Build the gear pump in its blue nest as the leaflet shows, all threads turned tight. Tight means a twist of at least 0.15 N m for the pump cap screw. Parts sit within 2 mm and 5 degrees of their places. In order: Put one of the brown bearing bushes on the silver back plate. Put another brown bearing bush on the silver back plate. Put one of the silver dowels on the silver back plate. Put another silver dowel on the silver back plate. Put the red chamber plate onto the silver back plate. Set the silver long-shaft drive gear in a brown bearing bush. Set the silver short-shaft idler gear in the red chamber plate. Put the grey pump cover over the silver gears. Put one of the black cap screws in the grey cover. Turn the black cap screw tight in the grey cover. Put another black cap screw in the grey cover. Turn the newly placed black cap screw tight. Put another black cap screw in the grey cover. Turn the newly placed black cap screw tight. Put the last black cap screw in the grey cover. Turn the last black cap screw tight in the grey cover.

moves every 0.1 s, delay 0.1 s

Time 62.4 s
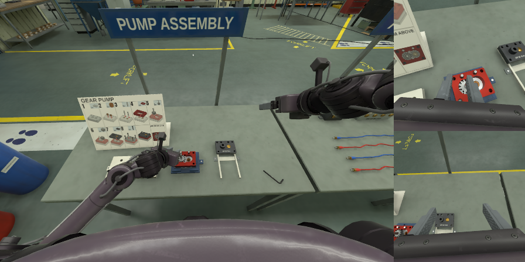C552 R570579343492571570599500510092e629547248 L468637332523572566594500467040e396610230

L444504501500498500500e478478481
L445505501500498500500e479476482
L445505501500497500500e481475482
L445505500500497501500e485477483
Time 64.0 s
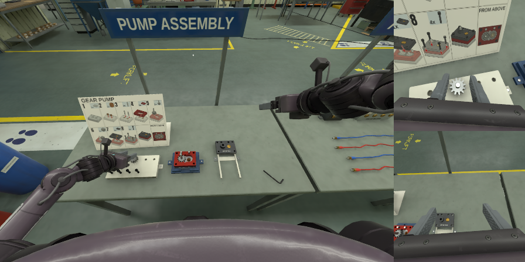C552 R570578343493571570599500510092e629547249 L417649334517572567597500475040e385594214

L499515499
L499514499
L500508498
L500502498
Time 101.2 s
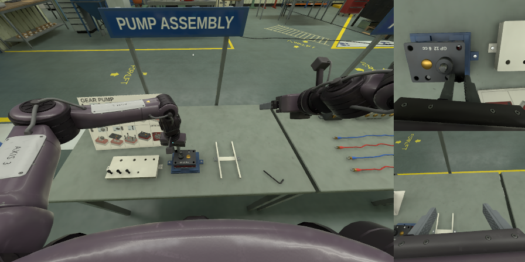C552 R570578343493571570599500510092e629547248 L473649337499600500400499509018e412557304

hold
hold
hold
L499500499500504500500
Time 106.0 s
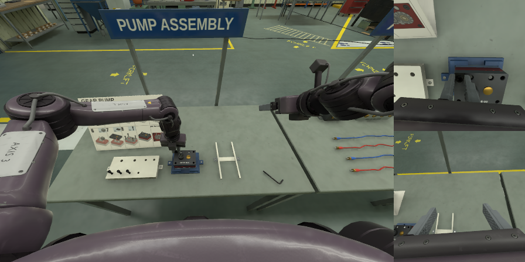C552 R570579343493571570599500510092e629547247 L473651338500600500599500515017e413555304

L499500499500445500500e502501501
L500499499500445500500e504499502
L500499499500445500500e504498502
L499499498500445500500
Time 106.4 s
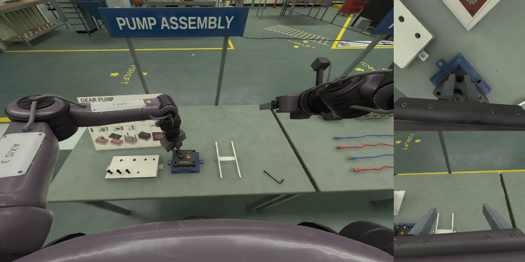C552 R570578343493571570599500510092e629547248 L473650338499600500563500578017e413554304

L498500499500446500500e502500501
L498500499501446500500
L500499499501445500500e502500501
L499500498500445500500e501499500
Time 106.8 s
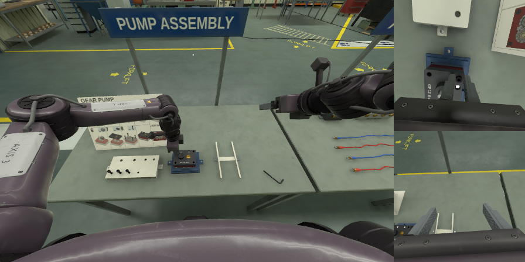C552 R570578343493571570599500510092e629547248 L473650337499600500475500597017e413555304

L499499499500445500500e501498500
L499499499500445500500e501500500
L499499499501445500500
L499500499501449500500
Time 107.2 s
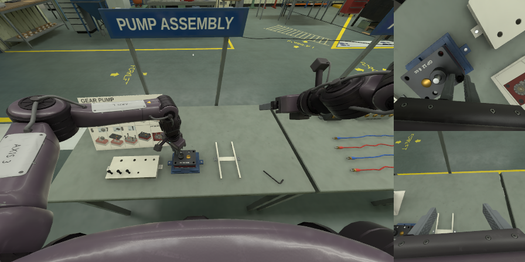C552 R570579343493571570599500510092e629547248 L473650338499600500411499546017e413556304

L499500499500469499500e499506499
L499499499500489499500
hold
hold
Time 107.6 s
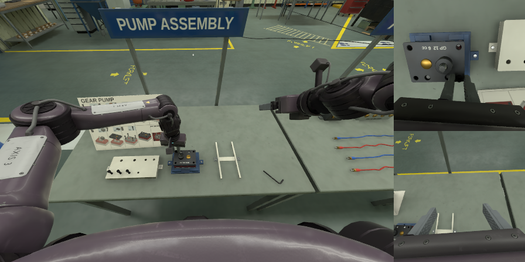C552 R570579343493571570599500510092e629547248 L473650338500600500400500508017e412558304

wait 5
L499500498500500500482
hold
hold
L499499499
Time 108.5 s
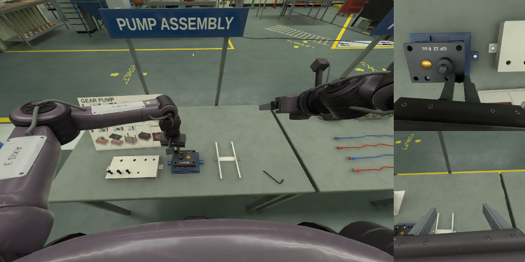C552 R570579343493571570599500510092e629547248 L473651337500600500400500509012e412558304

hold
hold
L498499499500513500500
L499499499500535500500
L499499499500549500500e506488504
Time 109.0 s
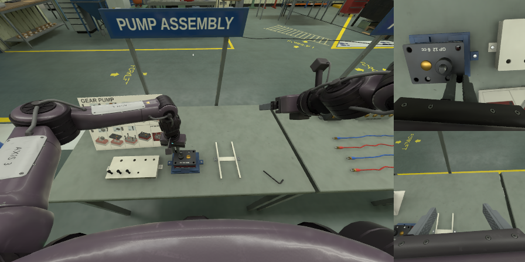C552 R570579343493571570599500510092e629547248 L473651337500600500403500524012e412557304

L499499499500554500500
L499499499500555500500
L499499499500555500500
L499499499500555500500e506485503
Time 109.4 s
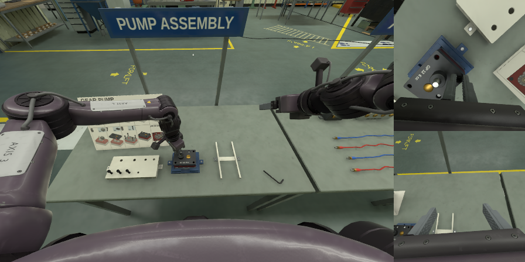C552 R570578343493571570599500510092e629547248 L473650337500600500451500587012e414551305

L499499499500555500500
L499499499500554500500
L499499499500554500500
L499499498500555500500e510484502
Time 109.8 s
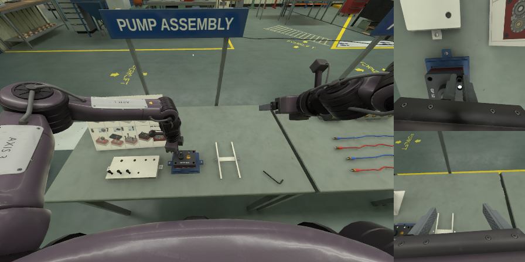C552 R570579343493571570599500510092e629547248 L473651338500600500522500598012e415547305

L499499498500555500500
L499499498500555500500
L499499498500555500500
L499499498500555500500
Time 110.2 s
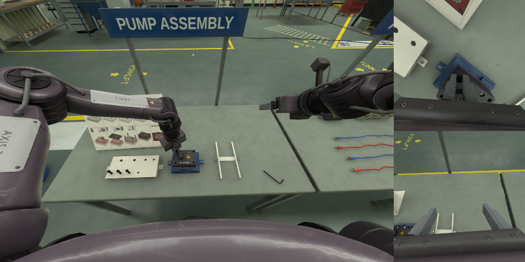C552 R570579343493571570599500510092e629547248 L473650337500600500592500540012e419538306

L499499498500555500500e507493501
L499498498500555500500e503500501
L499498498500555500500e503501501
L498498498500554500500e503502501
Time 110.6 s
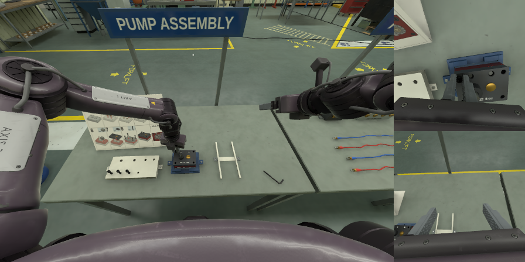C552 R570579342493571570599500510092e629547247 L473651337500600500595500468012e421537306

L498498498500554500500e503502501
L498498498500555500500e503501501
L498498498500555500500e502502501
L498498498500555500500e502502501
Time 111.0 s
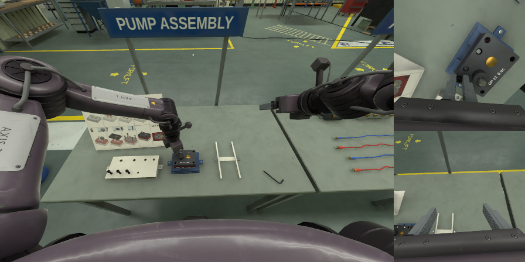C552 R570578342493571570599500510092e629547247 L473650337500600500530500405012e421536305

L498498498500555500500e503500501
L498498499500554500500e503501501
L498498499500554500500e505499501
L498498499500542500510
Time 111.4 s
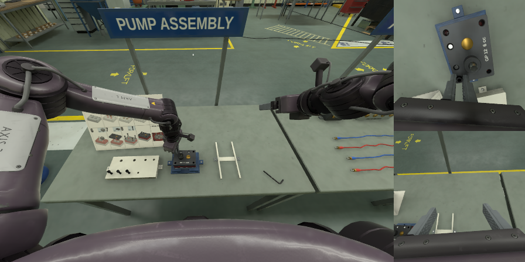C552 R570579342493571570599500510092e629547247 L473651337500600500450500414012e421536306

L498498499500521500506
hold
hold
hold
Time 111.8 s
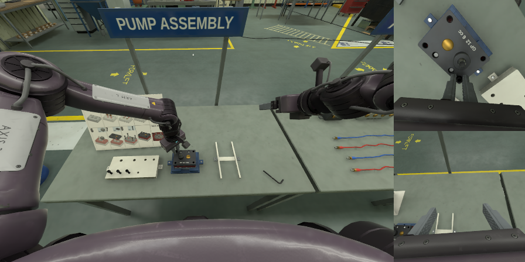C552 R570578342493571570599500510092e629547248 L473650337500600500427500432015e422534306

hold
L500500499500487500500
L500500499500465500500
L499499499500450500500
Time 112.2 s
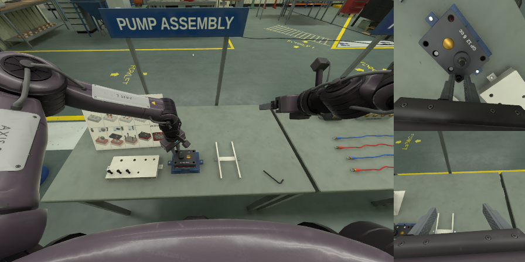C552 R570578343493571570599500510092e629547248 L473650337500600500433500426018e422535306

L498499499501446500500
L499500499500445500500
L499500498500445500500
L499499499500445500500
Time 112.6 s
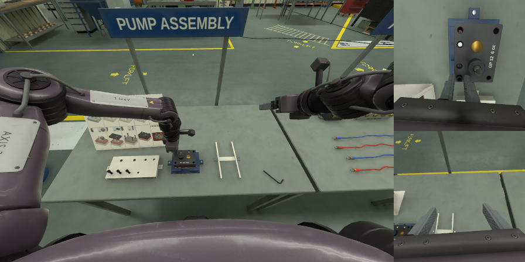C552 R570578343493571570599500510092e629547248 L473650337500600500516500401018e417544306

L499499499500445500500
L499500499501445500500
L499500499501445500500e497512499
L499499498500446500500
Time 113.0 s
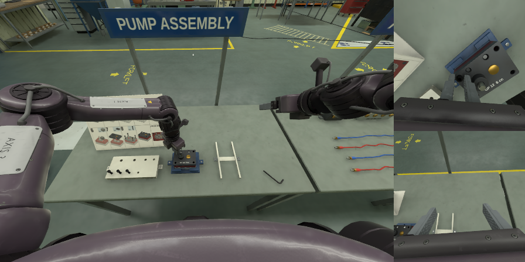C552 R570579343493571570599500510092e629547248 L473650337500600500584500446018e414550305

L499499499500446500500
L499500499500445500500
L499500499500445500500e499510499
L499500498500445500500e502501501
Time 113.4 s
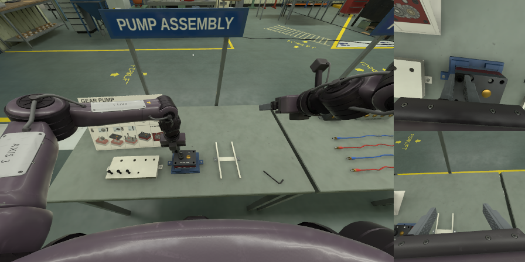C552 R570579343493571570599500510092e629547248 L473651337500600500597500526018e412555304

L499499499500445500500
L500498499501446500500e502500501
L499500499500446500500e501499500
L499499499500445500500e504497502
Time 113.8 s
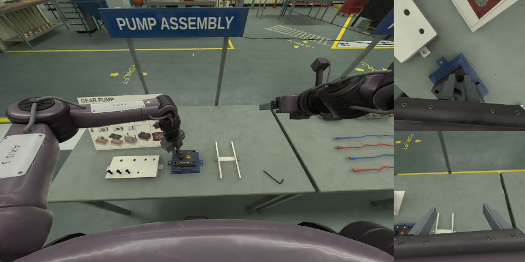C552 R570578343493571570599500510092e629547248 L473650337500600500546500589018e413555304

L499500499500445500500e502501501
L499500499501445500500e502503501
L499499498500445500500e502500501
L499498499500445500500e501498500
